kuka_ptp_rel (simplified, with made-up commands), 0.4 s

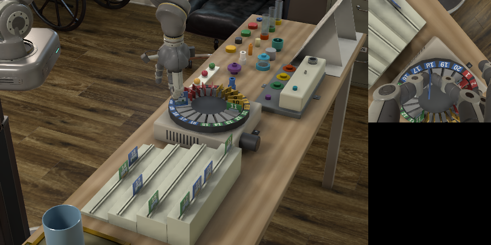R joints -50 43 -52 116 -113 -55 51, 533 75 186, 0 4 -100, -32 95 4, 0, tips 0 -11 175, 30 95 176, 0 10 178, -30 94 176. Torso joints 940. Base. Camera 678 -1537 1104, -6 84 -54, 100 7 0

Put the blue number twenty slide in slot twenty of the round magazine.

PTP_REL {A1 -4.97, A2 1.50, A3 -0.02, A4 -1.47, A5 2.60, A6 -0.75, A7 19.60}
